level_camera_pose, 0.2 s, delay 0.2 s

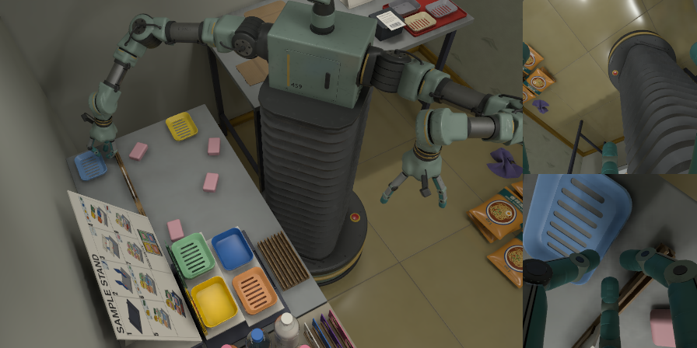R -638 1382 1095, -26 96 -13, 85 29 44, 22, tips 0 -19 147, 16 10 146, -17 10 147. L 345 1040 684, 1 100 0, -92 1 -40, 142, tips 0 82 147, 71 -41 147, -71 -41 147. Base. Camera 1419, -3 82 58, 100 4 0
R340845524474596487585529544022t500500500i500500500m500500500 L586760421501600500408501460142t500500500i500500500m500500500 B500500500

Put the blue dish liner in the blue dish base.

R340850523474596486584530545022
